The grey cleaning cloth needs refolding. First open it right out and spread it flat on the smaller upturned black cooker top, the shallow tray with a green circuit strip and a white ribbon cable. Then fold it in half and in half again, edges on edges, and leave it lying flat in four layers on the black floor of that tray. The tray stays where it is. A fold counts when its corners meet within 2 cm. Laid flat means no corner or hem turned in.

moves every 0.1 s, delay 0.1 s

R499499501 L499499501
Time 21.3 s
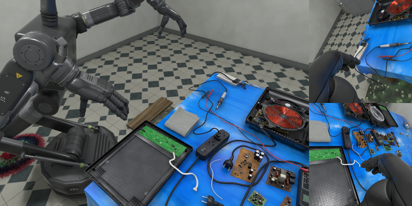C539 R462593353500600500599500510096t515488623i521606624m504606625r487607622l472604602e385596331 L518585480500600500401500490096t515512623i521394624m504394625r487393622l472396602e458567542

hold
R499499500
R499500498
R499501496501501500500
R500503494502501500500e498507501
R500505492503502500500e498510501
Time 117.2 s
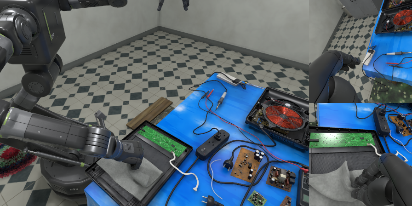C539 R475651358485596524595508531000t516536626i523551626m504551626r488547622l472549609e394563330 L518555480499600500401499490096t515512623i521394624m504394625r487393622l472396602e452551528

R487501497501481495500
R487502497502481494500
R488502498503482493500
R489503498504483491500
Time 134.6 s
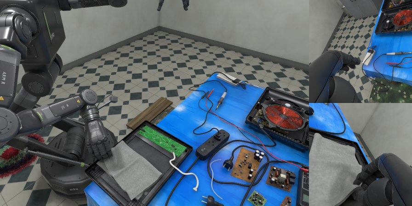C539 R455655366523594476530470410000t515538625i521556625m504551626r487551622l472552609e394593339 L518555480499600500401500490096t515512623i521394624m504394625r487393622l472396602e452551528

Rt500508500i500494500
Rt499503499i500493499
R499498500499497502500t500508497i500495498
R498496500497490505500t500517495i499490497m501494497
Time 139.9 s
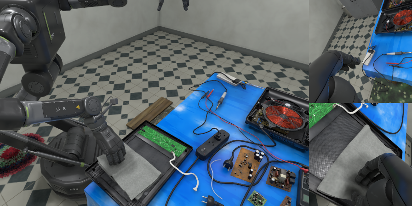C539 R460660368493600506577509437016t516534622i521564625m504567624r488564621l472567609e395572332 L518555480499600500401500490096t515512623i521394624m504394625r487393622l472396602e452551528

R500496501t500507498r500497500
R500492501t500505498i500495499m500496500r500497500l500497500
R500487501t500505499i499494499r500497500l500497500
R499481501t500505499
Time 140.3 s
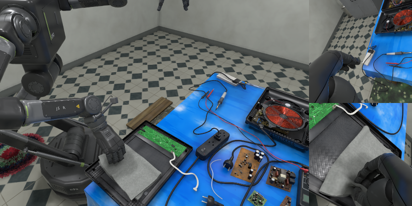C539 R461659368493600506577509437005t516541621i521561624m504562624r488561621l472563609e395571331 L518555480499600500401499490096t515512623i521394624m504394625r487393622l472396602e452551528

R499480500t500505499i500494499m500497500r500498500l500498500
Rt500507498i500493498m501496499r500497500l501498500
R499494500l501498500
Ri500493498m500496499r500498500l500498500
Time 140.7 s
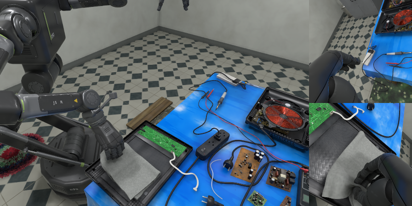C539 R460653368493600506577509437004t516541621i521560625m504560625r488558621l472560609e395567331 L518555480499600500401500490096t515512623i521394624m504394625r487393622l472396602e451551528

Rt500507498
Rr500499500l500499500
Rt500508498i499492498m500496499r500498500l500499500
Rt500508497l500498500
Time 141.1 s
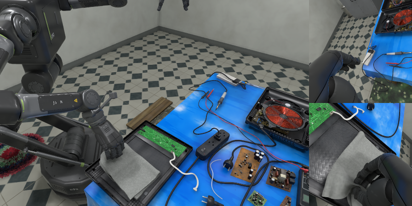C539 R460653368493600506577509437003t516541622i521559625m504560625r488556622l472558609e395566331 L518555480499600500401500490096t515512623i521394624m504394625r487393622l472396602e452551528

Rt500509497m501495499
Ri500491497m501495498r500498500
Rl500499500
Rt500510496m500495498
Ri499491497
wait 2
R501484501m500495498
R502468501
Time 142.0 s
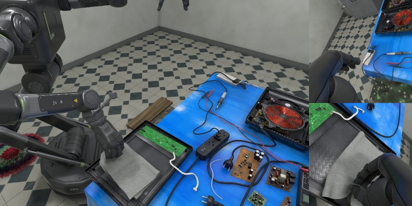C539 R460653368493600506577509437002t517541622i521558625m504559625r488553622l472556609e395567331 L518555480499600500401500490096t515512623i521394624m504394625r487393622l472396602e452551528

R504457500l500499500
R504457501
R505458500
R506457500
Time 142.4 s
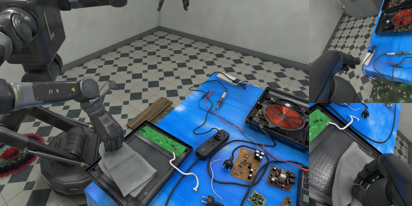C539 R462641368493600506577509437002t517541622i521558625m503558625r488553622l472555609e394558330 L518555480499600500401500490096t515512623i521394624m504394625r487393622l472396602e452551528

R507458500
R507458500
R507458500
R507460500
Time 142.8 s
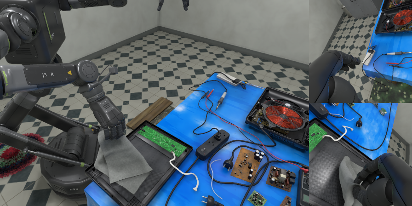C539 R465625367493600506577509437002t517541622i521558625m503558625r488553622l472555609e392550330 L518555480499600500401499490096t515512623i521394624m504394625r487393622l472396602e452551528

R505473501
R502487501
R499497501
hold
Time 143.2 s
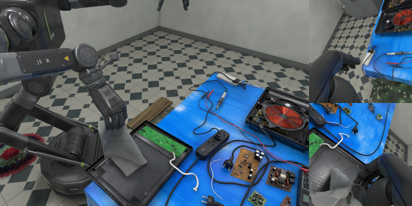C539 R467615367493600506577509437002t517541622i521558625m503558625r488553622l472555609e391547330 L518555480499600500401500490096t515512623i521394624m504394625r487393622l472396602e451551528

hold
hold
hold
hold
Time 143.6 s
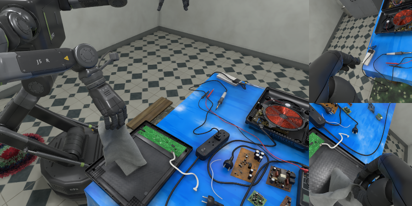C539 R467615367493600506577509437002t517541622i521558625m503558625r488553622l472555609e391547330 L518555480499600500401500490096t515512623i521394624m504394625r487393622l472396602e452551528

hold
hold
hold
hold
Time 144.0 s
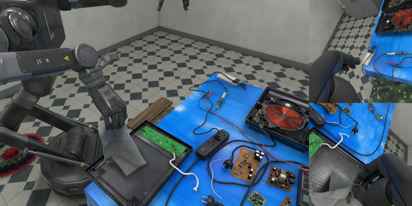C539 R467615367493600506577509437002t517541622i521558625m503558625r488553622l472555609e391547330 L518555480499600500401500490096t515512623i521394624m504394625r487393622l472396602e451551528

hold
hold
hold
hold
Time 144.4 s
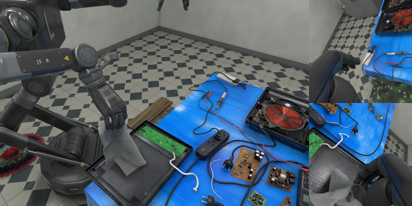C539 R467615367493600506577509437002t517541622i521558625m503558625r488553622l472555609e391547330 L518555480499600500401500490096t515512623i521394624m504394625r487393622l472396602e452551528

hold
hold
hold
hold
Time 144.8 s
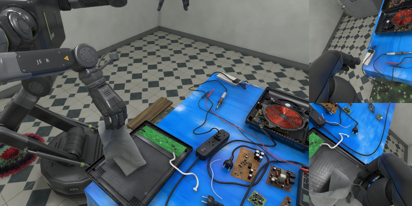C539 R467615367493600506577509437002t517541622i521558625m503558625r488553622l472555609e391547330 L518555480499600500401500490096t515512623i521394624m504394625r487393622l472396602e452551528

hold
hold
hold
hold
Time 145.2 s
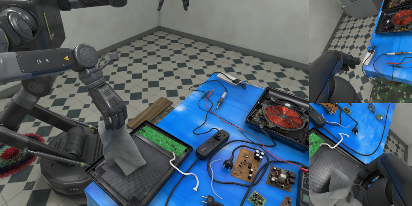C539 R467615367493600506577509437002t517541622i521558625m503558625r488553622l472555609e391547330 L518555480499600500401500490096t515512623i521394624m504394625r487393622l472396602e452551528

hold
hold
hold
hold
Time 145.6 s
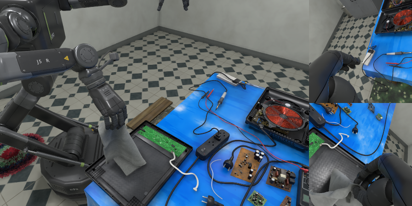C539 R467615367493600506577509437002t517541622i521558625m503558625r488553622l472555609e391547330 L518555480499600500401500490096t515512623i521394624m504394625r487393622l472396602e452551528

hold
hold
hold
hold
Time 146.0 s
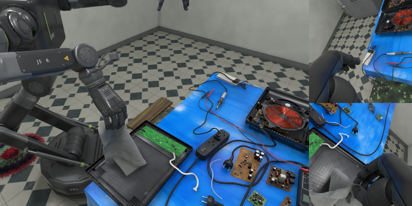C539 R467615367493600506577509437002t517541622i521558625m503558625r488553622l472555609e391547330 L518555480499600500401500490096t515512623i521394624m504394625r487393622l472396602e452551528

hold
hold
hold
hold
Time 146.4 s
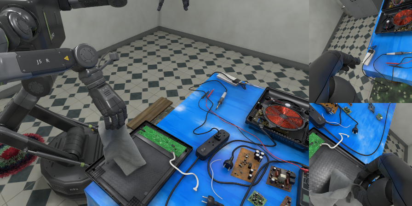C539 R467615367493600506577509437002t517541622i521558625m503558625r488553622l472555609e391547330 L518555480499600500401500490096t515512623i521394624m504394625r487393622l472396602e452551528

hold
hold
hold
hold
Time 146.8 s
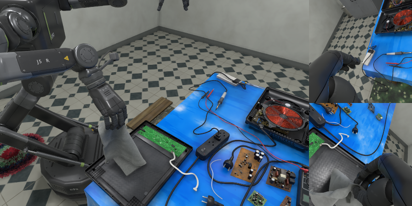C539 R467615367493600506577509437002t517541622i521558625m503558625r488553622l472555609e391547330 L518555480499600500401500490096t515512623i521394624m504394625r487393622l472396602e452551528

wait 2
R502486497e496495500
R504472493e494491501
R506463489
R506463488
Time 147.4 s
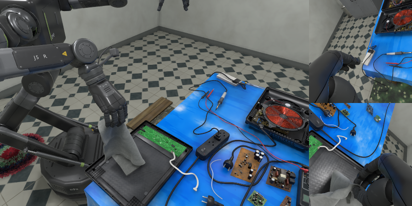C539 R468609365493600506577509437002t517541622i521558625m503558625r488553622l472555609e390546330 L518555480499600500401499490096t515512623i521394624m504394625r487393622l472396602e452551528

R507466487499499500500
R509469485
R511475482500498500500
R512479480501497500500
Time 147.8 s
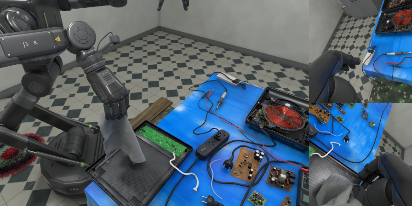C539 R471597360493600505578508438002t517541622i521558625m503558625r488553622l472555609e388542330 L518555480500600500401500490096t515512623i521394624m504394625r487393622l472396602e452551528

R514483477501496500500
R515486475500496500500
R516487474500496500500
R515488476500496501500
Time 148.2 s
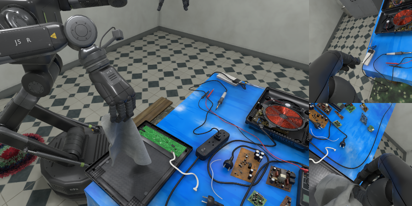C539 R477591351492600506581509442002t517541622i521558625m503558625r488553622l472555609e387541330 L518555480499600500401500490096t515512623i521394624m504394625r487393622l472396602e452551528

R509492484
hold
hold
R499498502
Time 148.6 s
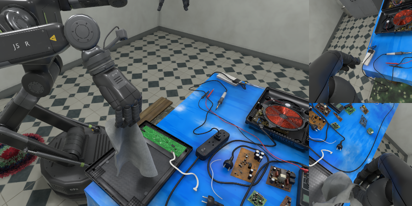C539 R480589345491599506582511444002t517541622i521558625m503558625r488553622l472555609e389544330 L518555480499600500401499490096t515512623i521394624m504394625r487393622l472396602e452551528

hold
hold
hold
hold
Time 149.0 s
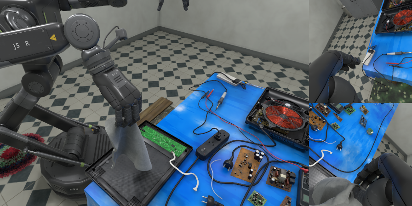C539 R480589345491599506582510444002t517541622i521558625m503558625r488553622l472555609e389544330 L518555480499600500401499490096t515512623i521394624m504394625r487393622l472396602e452551528

hold
hold
hold
hold
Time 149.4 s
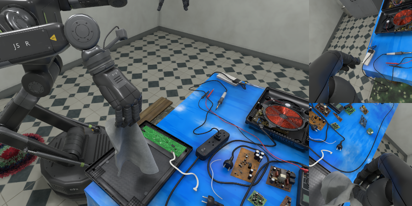C539 R480589345491599506582510444002t517541622i521558625m503558625r488553622l472555609e389544330 L518555480499600500401500490096t515512623i521394624m504394625r487393622l472396602e452551528

hold
hold
hold
hold
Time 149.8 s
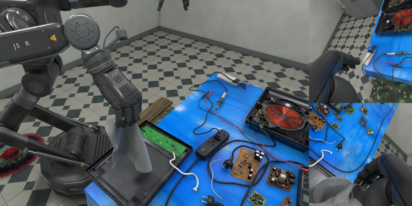C539 R480589345491599506582510444002t517541622i521558625m503558625r488553622l472555609e389544330 L518555480499600500401500490096t515512623i521394624m504394625r487393622l472396602e452551528

hold
hold
R509498507
R519498512e536565502
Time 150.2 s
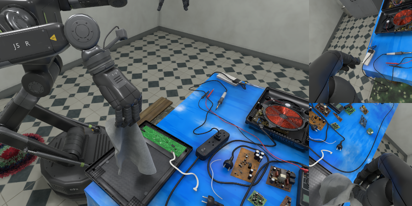C539 R480589345491599505582510444002t517541622i521558625m503558625r488553622l472555609e389544330 L518555480499600500401500490096t515512623i521394624m504394625r487393622l472396602e452551528

R526500516500501500500e550579510
R532498520500502500500
R538498525500502500500
R544497530500502500500
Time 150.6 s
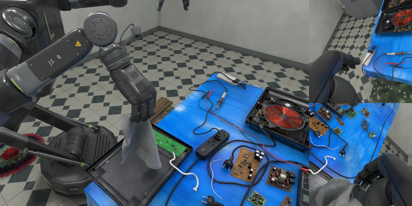C539 R491589351492599506581510443002t517541622i521558625m503558625r488553622l472555609e405568333 L518555480500600500401500490096t515512623i521394624m504394625r487393622l472396602e452551528

R546497531499502500500
R543497529499502500500
R539498527500502499500
R533499525500502499500
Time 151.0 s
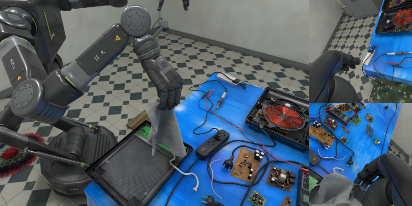C539 R508588362491599506580511441002t517541622i521558625m503558625r488553622l472555609e427577346 L518555480499600500401499490096t515512623i521394624m504394625r487393622l472396602e452551528

R529500523500502499500
R526501523499502499500
R524501522500502499500
R519504520
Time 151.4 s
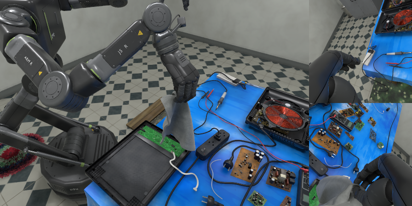C539 R519589370492599506578510439002t517541622i521558625m503558625r488553622l472555609e439577356 L518555480500600500401500490096t515512623i521394624m504394625r487393622l472396602e452551528

R513508515500501500500
R503515507
R494519501
R484524495
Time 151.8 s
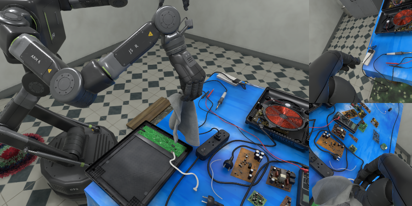C539 R524593375492599507578511438002t517541622i521558625m503558625r488553622l472555609e443578362 L518555480499600500401499490096t515512623i521394624m504394625r487393622l472396602e452551528

R477525493500500499500
R473526490e472513477
R471526490499500499500e469510476
R470525490
